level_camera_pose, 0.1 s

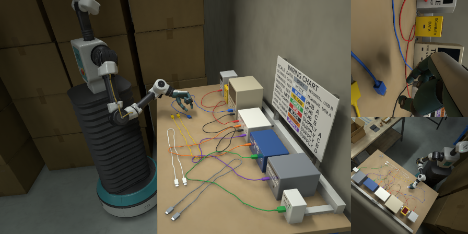R 4 752 1282, 44 70 -57, 80 -1 60, 14, tips 15 26 124, 15 67 125, 6 44 74, -10 40 66, -21 39 59. Base. Camera 1658, -6 53 84, 99 10 0
R501688571544570443580499560014t500500500i500500500m500500500r500500500l500500500 B500500500

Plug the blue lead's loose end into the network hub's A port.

R498688571541569441582500558014l500500499
